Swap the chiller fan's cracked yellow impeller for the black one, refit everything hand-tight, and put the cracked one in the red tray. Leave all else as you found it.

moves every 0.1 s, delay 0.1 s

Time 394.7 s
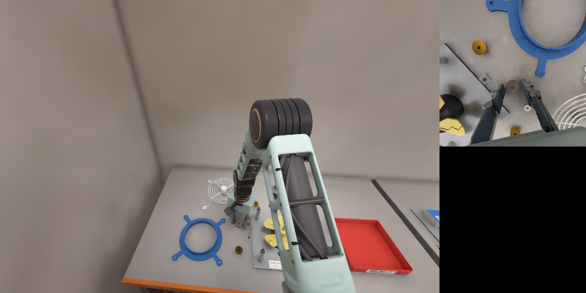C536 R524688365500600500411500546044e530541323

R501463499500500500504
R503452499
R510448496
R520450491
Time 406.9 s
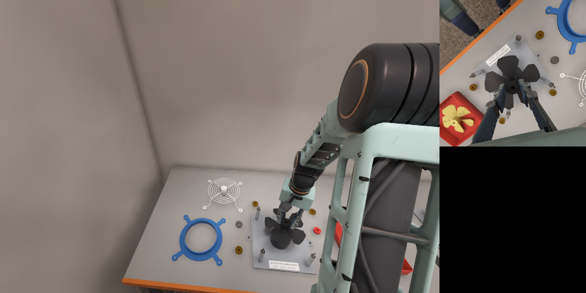C536 R565657347500600500411500545034e550516296

R500511500
R500508500
hold
hold
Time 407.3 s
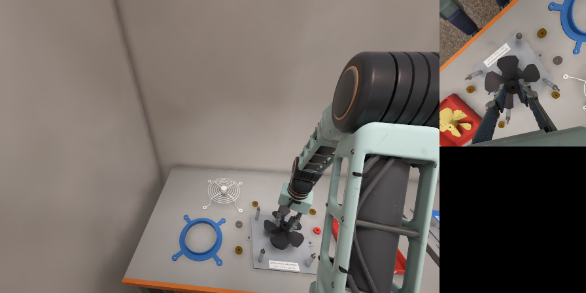C536 R565661347500600500411500545034e551519299

hold
R500507500
R500515500
R500517500
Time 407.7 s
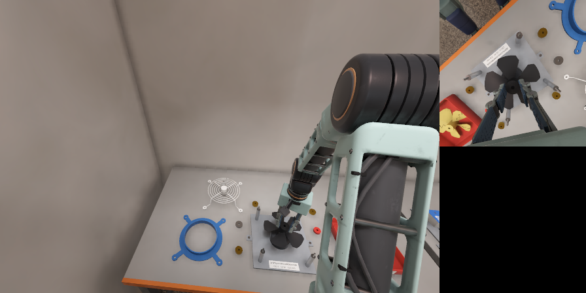C536 R565663348500600500411500545034e551519301

R500514500
R500510500
R500506500
hold
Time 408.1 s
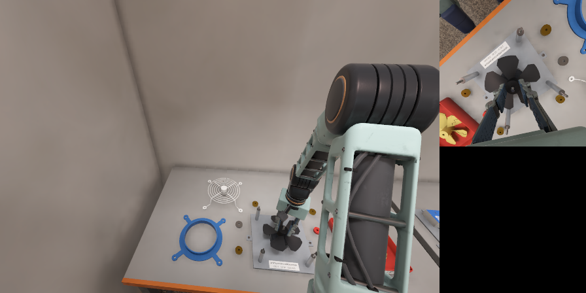C536 R565669348500600500411500545034e552523305

R500502500
hold
hold
R500502500500500500514
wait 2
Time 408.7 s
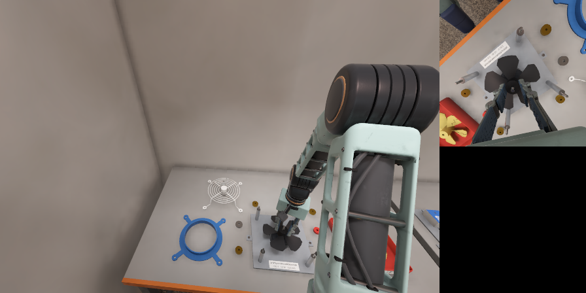C536 R566669348500600500411500545037e553523305

hold
R500492500
R500479500
R499464500
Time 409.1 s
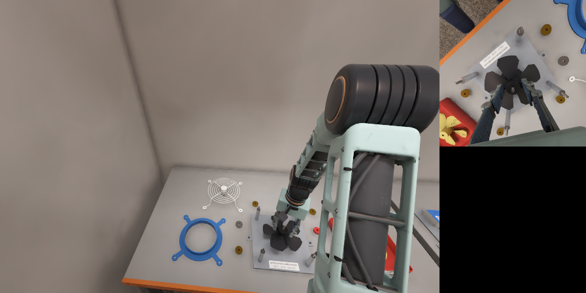C536 R565668347500600500411500545048e552522304

R497453501
R486458506500500500497
R470473514
R457495519
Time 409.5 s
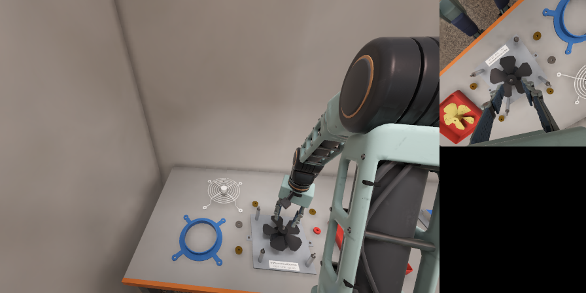C536 R563650349500600501411499545046e548514293

R452513522
R453523520
R452526521500500500500
R455530520
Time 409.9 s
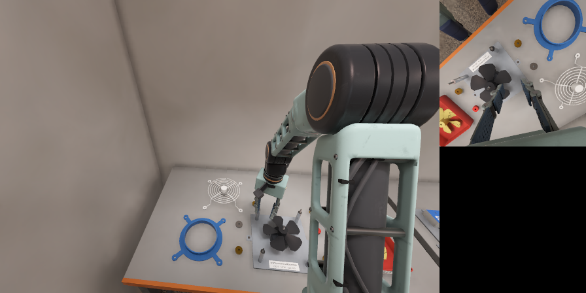C536 R543653357500600500411500545045e540518299

R461536517
R471539513
R482538507
R491534503
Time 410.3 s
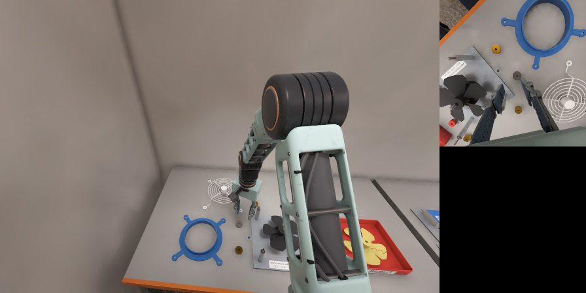C536 R526668364500600499411501545045e531528312

R498527502
R500518501
hold
R501501499
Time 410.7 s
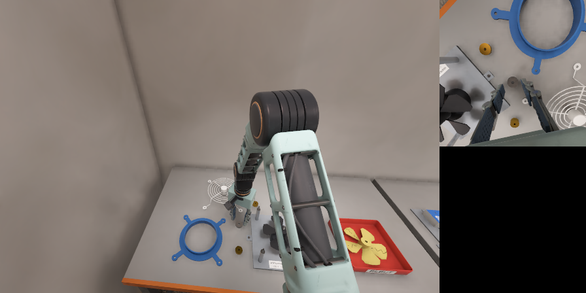C536 R524680365500600499411500545045e529536319

hold
hold
R500510500
R500518500
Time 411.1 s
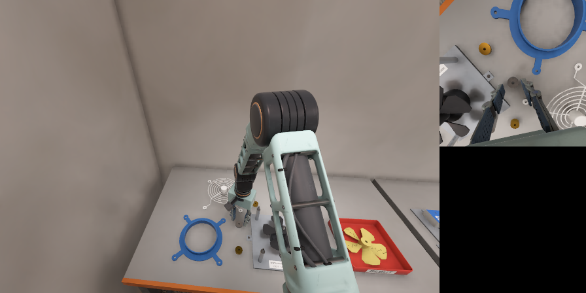C536 R524681365500600500411500545045e529536319

R500518500
R500511500
R500505500
hold
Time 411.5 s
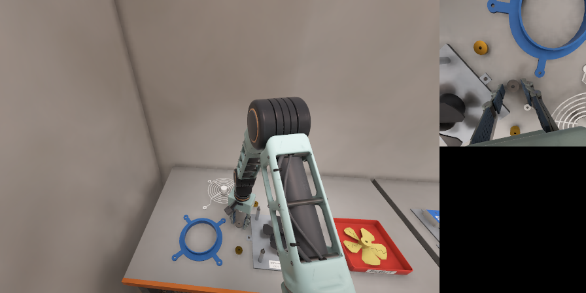C536 R524687365500600500411500545045e529540323

hold
R500500500500500500478
hold
hold
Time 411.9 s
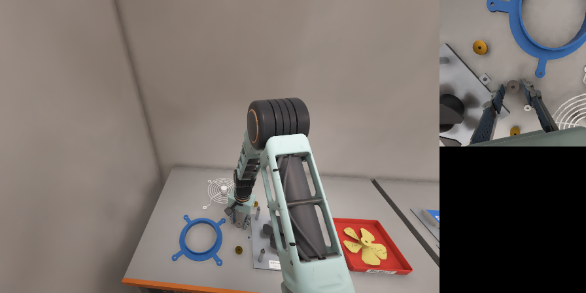C536 R524688365500600500411500545043e529541323

hold
hold
hold
R500497500500500500493
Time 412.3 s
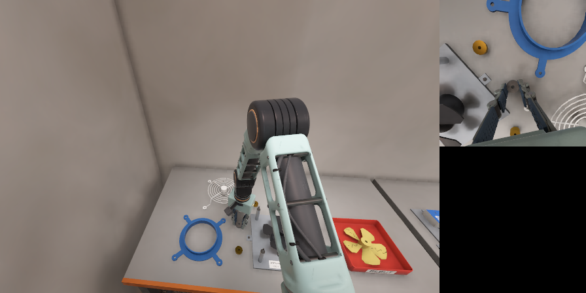C536 R524688365500600500411500545029e529541323

R500486500500498500504
R501473500500495500500
R506461498500493500500
R512455494500492500500
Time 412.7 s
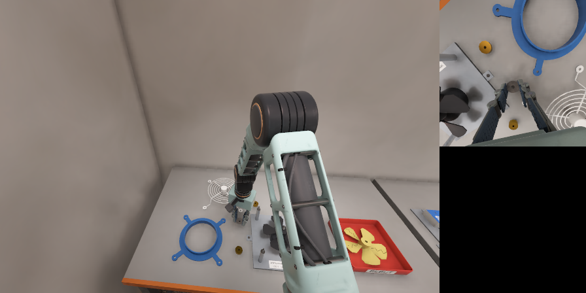C536 R524680365500600500409500541029e530536320

R523458490500491500500
R535465485499491500500
R543474481499491500500
R547481479499491500500
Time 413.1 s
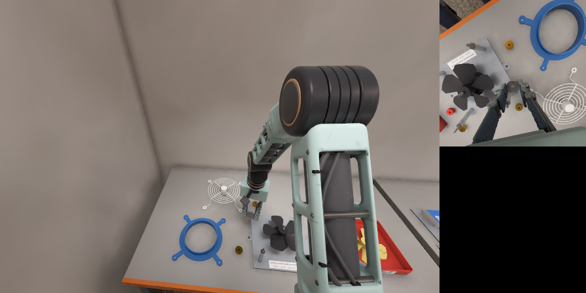C536 R536663360500600501404500528029e538524308

R547484480499491500500
R546485480499491500500
R541489482499491499500
R534494485500491499500
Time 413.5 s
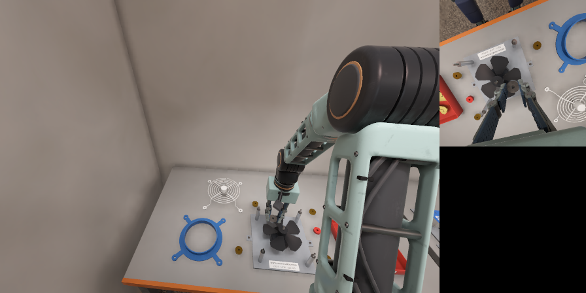C536 R557656351499600500401499515029e549517298

R522503491500492499500
R512511495500493500500
R504510498
hold
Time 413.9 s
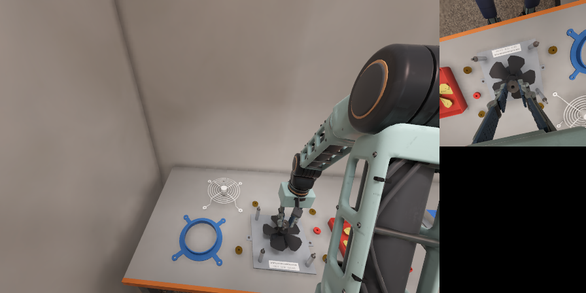C536 R565658347500600500400500504029e554517296

R500499500
hold
R500501500
R500506500
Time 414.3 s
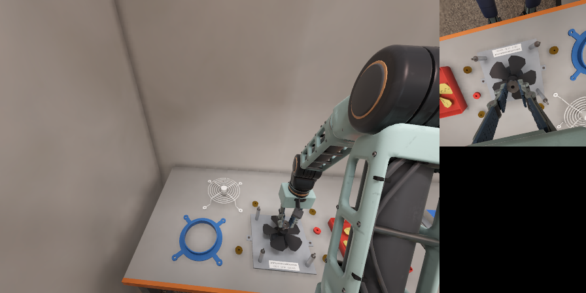C536 R565658348500600500400500504029e554517296

R500512499
R500514499
R500514500
R500511500
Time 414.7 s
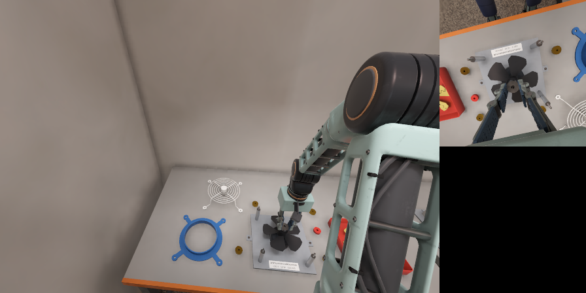C536 R565663347500600500400500504029e555519299

R500508501
R500504500
hold
hold
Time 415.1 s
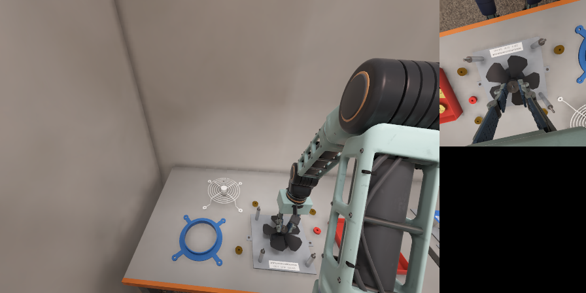C536 R565666347500600500400500504029e556521302

R500500500500500500515
hold
hold
hold
hold
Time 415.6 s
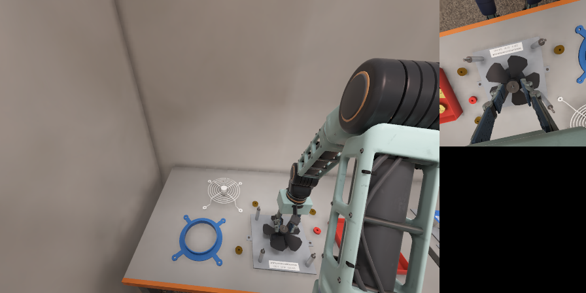C536 R565666347500600500400500504044e556521302

hold
R500491500500498500500
R500476500500495500500
R505462501500489500497
R514455503500480500500
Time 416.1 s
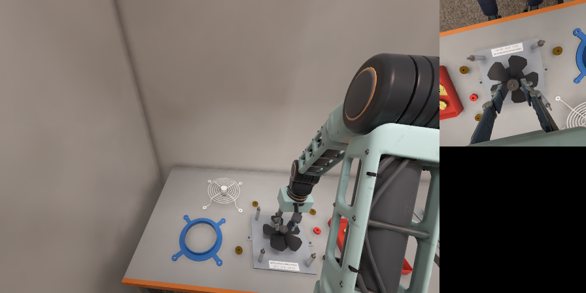C536 R565661347500600500400500500044e555519298

R529468507499475500500
R545495510499473500500
R554519512499473501500
R557528513500473500500
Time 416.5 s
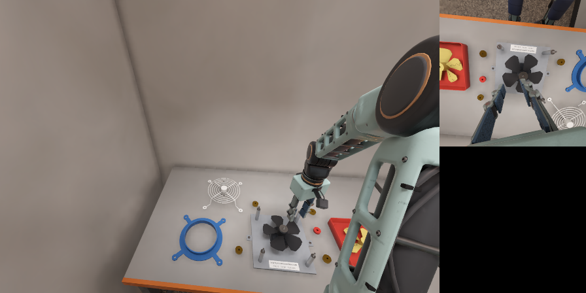C536 R577649351500600500406500467041e560516292

R553531512500474500500
R550533511500473500500
R543538509501473499500
R529541506501473499500
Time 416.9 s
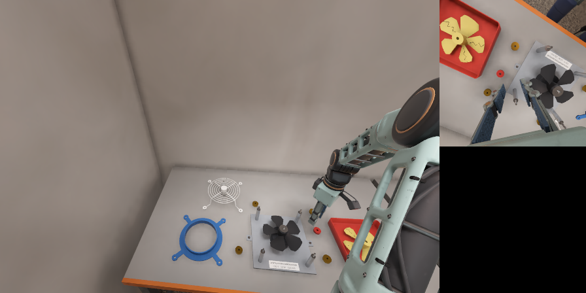C536 R601662356499600499426499432041e578528300

R515538504501475499500
R506531503501478500500
R502520501501485500500
R500509500
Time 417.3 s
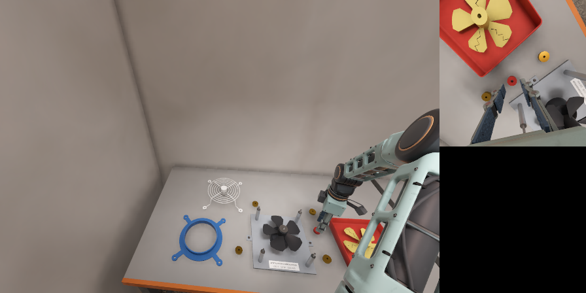C536 R609678358499600499456499410041e590541305

R499502500501499499500
hold
hold
R501510500
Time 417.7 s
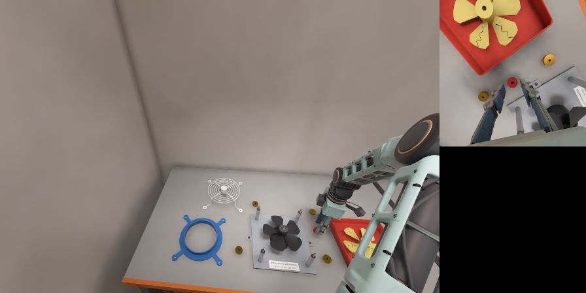C536 R609680358500600500461500408041e590542306

R501519500
R500518500
R500511500500500500479
R500505499
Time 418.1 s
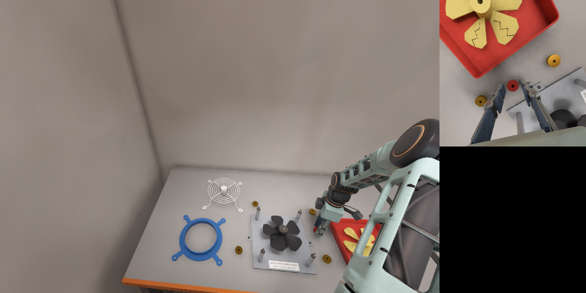C536 R609686358500600500461500408041e592546308

hold
R500500500
hold
hold
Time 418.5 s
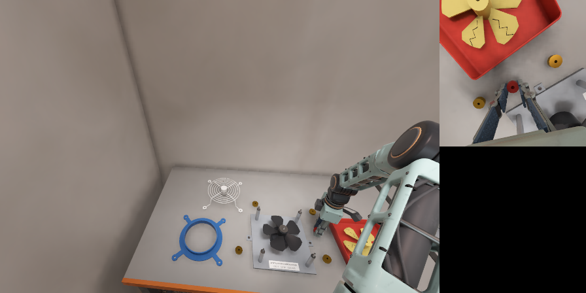C536 R609687358500600500461500408027e592547308

R500497500500498500492
R499484500500486500500
R496468499500473500500
R486455497500463500500
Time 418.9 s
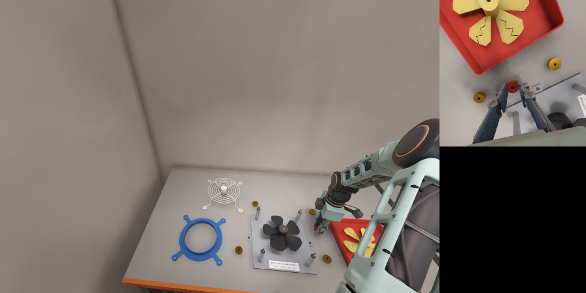C536 R609683358500600500475500403027e592545307

R473452494499457501500
R459459491499454501500
R449467489499453501500
R443473488500453501500
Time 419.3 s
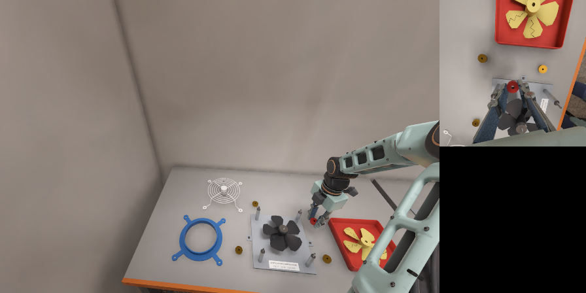C536 R595664355500600500539500408027e588532295

R443476488500453501500
R447480488499453501500
R455486490499454501500
R469500493499461501500
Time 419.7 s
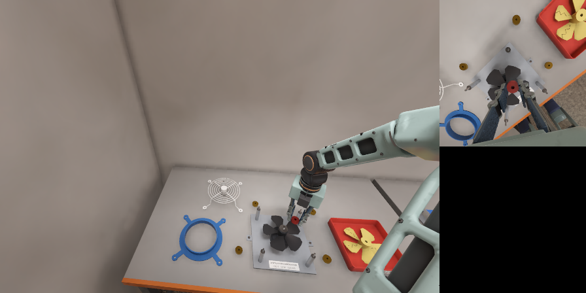C536 R572654349501600500589499455027e581522288

R483511497499470501500
R493510500500483501500
R498504500
hold
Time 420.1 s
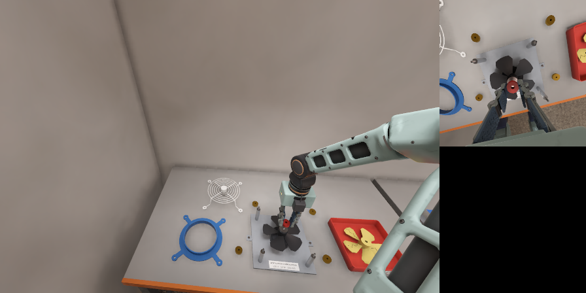C536 R566656347500600500600500491027e582523289

R500500500
R500501500
R500507500
R500514500
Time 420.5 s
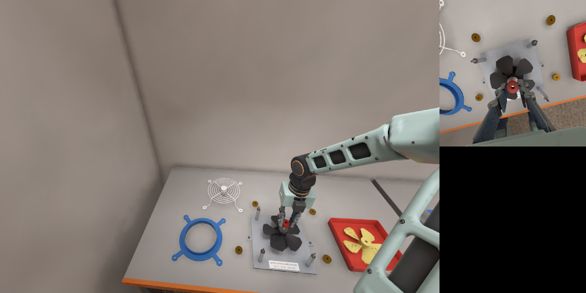C536 R566657347500600500600500490027e582523289

R500514500
R500509500
hold
hold
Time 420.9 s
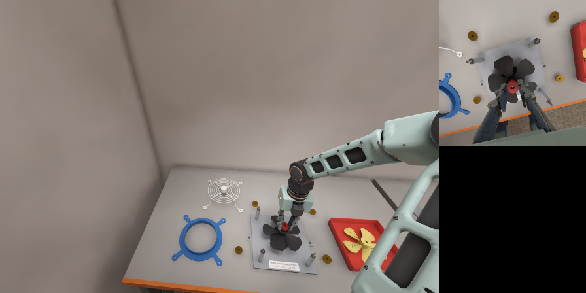C536 R566662347500600500600500490027e583526292

hold
R500501500
R500502500500504500500
R500503500500525500500
R500503500500547500500
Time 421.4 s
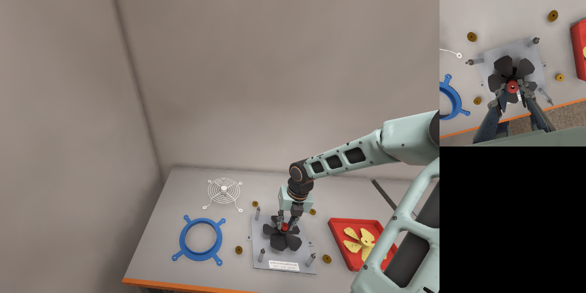C536 R566662348500600500599500484027e583526292

R500503500500558500500
R500503500500560500500
R500503500500561500500
R500503500500561500500
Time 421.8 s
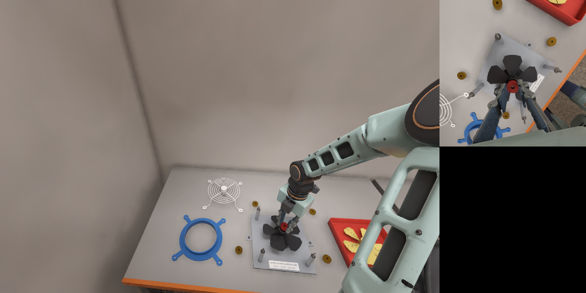C536 R566662348500600500554500416027e575523295

R500503500500562500500
R500502500500561500500
R500502500500560499500
R500502500500561499500
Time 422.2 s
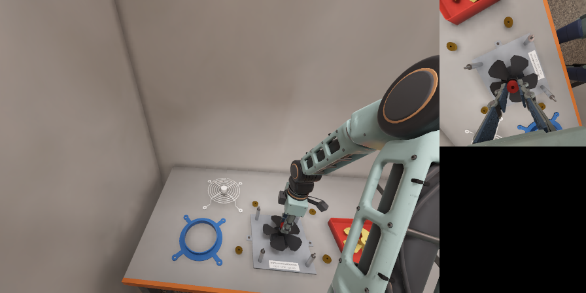C536 R566662348500600500466500406027e566521297

R500502500500560500500
R500502500500560500500
R500502500500561499500
R500502500500561499500
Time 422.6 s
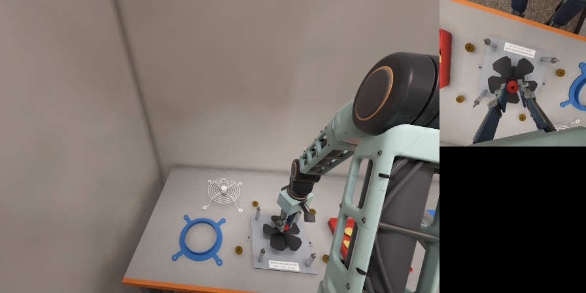C536 R566662348500600500406500467027e558519299

R500502500500561500500
R500502500500561500500
R500502500500561499500
R500502500500561499500
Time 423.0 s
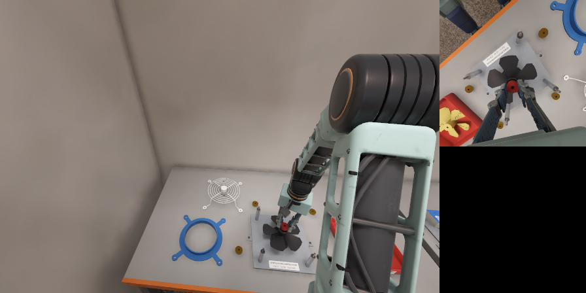C536 R566662348500600500415500553027e551519301

R500502500500561500500
R500502500500561499500
R500502500499560499500
R500502500500560500500
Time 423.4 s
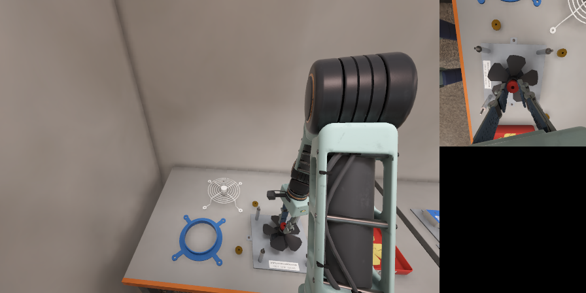C536 R565662348500600500489500599027e542520303

R500501500500561499500
R500501500499561499500
R500501500500561500500
R500501500500560499500
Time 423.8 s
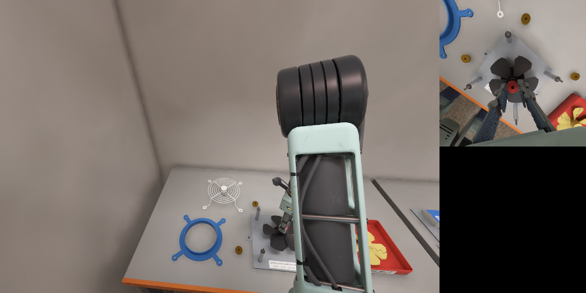C536 R565662348500600500571500570027e534522305

R500501500499560499500
R500501500500556500500
R500501500500535499500
hold
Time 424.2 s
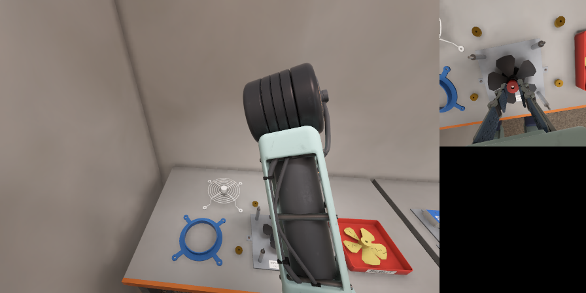C536 R565662348500600500600500495027e525525308

R500501500500502500500
hold
R500501500500500500510
hold
hold
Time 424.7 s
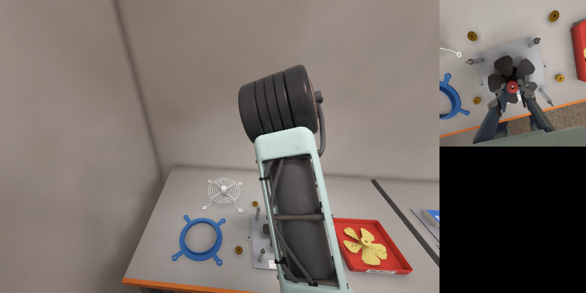C536 R565662348500600500599500490027e524526308

hold
hold
hold
R500500500500496500500
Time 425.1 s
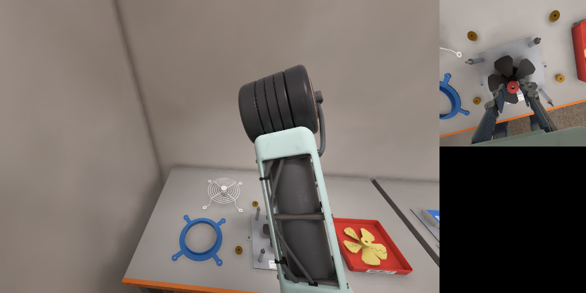C536 R565663348500600500600500490037e524526308

R500500500500475500500
R500500501500453500500
R500500500500442500500
R500499500500441500500
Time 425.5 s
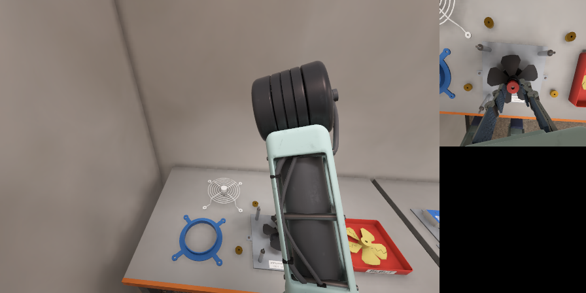C536 R565663348500600500593500537037e527525307

R500499500499441500500
R501500500499440501500
R500500501500440501500
R500500500500441501500
